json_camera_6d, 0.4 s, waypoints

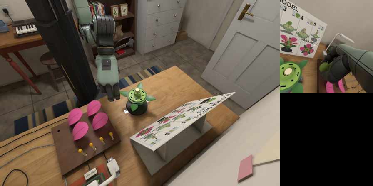R -110 -3 561, -4 63 77, 8 77 -63, 29, tips 19 32 148, 31 81 149, 8 80 149, -13 52 68. Base. Camera 1470, 4 -63 -78
{"arm": {"position": [-0.110, -0.003, 0.561], "rotation": [0.996, -0.039, 0.084, 0.083, 0.775, -0.627], "gripper": 0.029, "thumb": [0.019, 0.032, 0.148], "index": [0.031, 0.081, 0.149], "middle": [0.008, 0.080, 0.149], "ring": [-0.013, 0.052, 0.068]}, "base": [0.000, 0.000, 0.000]}

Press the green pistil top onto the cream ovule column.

{"arm": {"position": [-0.033, -0.040, 0.598], "rotation": [0.992, -0.069, 0.107, 0.121, 0.776, -0.619], "gripper": 0.014, "thumb": [0.023, 0.065, 0.136], "index": [0.029, 0.063, 0.144], "middle": [0.007, 0.064, 0.143], "ring": [-0.013, 0.052, 0.068]}, "base": [0.000, 0.000, 0.000]}
